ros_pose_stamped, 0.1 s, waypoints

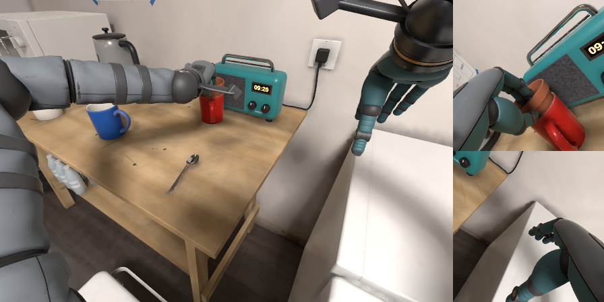R 484 9 1032, 0 0 -100, 100 0 0, 96, tips 15 -12 123, 21 106 124, 4 106 125, -13 107 122, -28 104 102. L 605 397 978, 56 32 -77, -72 -26 -64, 4, tips 15 -37 124, 23 -58 124, 7 -55 125, -10 -43 56, -22 -42 51. Camera 129 47 1204, 68 41 -61, 52 -85 0
right_pose: {position: {x: 0.4836, y: 0.0085, z: 1.0318}, orientation: {x: -0.708, y: -0.707, z: 0.001, w: 0.001}}
right_gripper: {position: 0.0960}
right_thumb: {thumb_x: 0.0149, thumb_y: -0.0120, thumb_z: 0.1231}
right_index: {index_x: 0.0211, index_y: 0.1056, index_z: 0.1242}
right_middle: {middle_x: 0.0039, middle_y: 0.1063, middle_z: 0.1253}
right_ring: {ring_x: -0.0126, ring_y: 0.1067, ring_z: 0.1216}
right_little: {little_x: -0.0282, little_y: 0.1044, little_z: 0.1022}
left_pose: {position: {x: 0.6055, y: 0.3973, z: 0.9783}, orientation: {x: -0.779, y: 0.526, z: -0.153, w: 0.307}}
left_gripper: {position: 0.0043}
left_thumb: {thumb_x: 0.0154, thumb_y: -0.0373, thumb_z: 0.1238}
left_index: {index_x: 0.0231, index_y: -0.0583, index_z: 0.1243}
left_middle: {middle_x: 0.0066, middle_y: -0.0550, middle_z: 0.1254}
left_ring: {ring_x: -0.0101, ring_y: -0.0429, ring_z: 0.0561}
left_little: {little_x: -0.0218, little_y: -0.0420, little_z: 0.0512}

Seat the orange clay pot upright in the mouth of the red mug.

right_pose: {position: {x: 0.4834, y: 0.0086, z: 1.0314}, orientation: {x: -0.707, y: -0.707, z: 0.001, w: 0.001}}
left_pose: {position: {x: 0.6051, y: 0.3974, z: 0.9781}, orientation: {x: -0.779, y: 0.526, z: -0.152, w: 0.306}}
left_gripper: {position: 0.0066}
left_thumb: {thumb_x: 0.0153, thumb_y: -0.0356, thumb_z: 0.1239}
left_index: {index_x: 0.0231, index_y: -0.0593, index_z: 0.1243}
left_middle: {middle_x: 0.0066, middle_y: -0.0562, middle_z: 0.1255}
left_ring: {ring_x: -0.0102, ring_y: -0.0432, ring_z: 0.0559}
left_little: {little_x: -0.0213, little_y: -0.0413, little_z: 0.0514}
